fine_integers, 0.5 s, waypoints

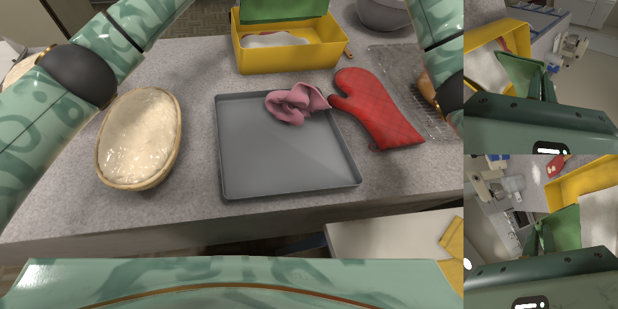R 773 -244 230, 84 1 -54, -54 -1 -84, 10. L 744 -37 230, 86 -27 -44, 43 -13 90, 4. Base. Head 0 60. Camera 149 0 416, 50 0 -87, 0 -100 0
77290,-24371,23008,-16279,15991,-8819,1048,74365,-3723,22992,17110,12618,7801,440,0,0,0,17,10485

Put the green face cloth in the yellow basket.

84389,-24747,18709,-15754,15387,-9294,612,80837,-4244,19046,16244,11934,8379,199,-3,-15,0,13,10485
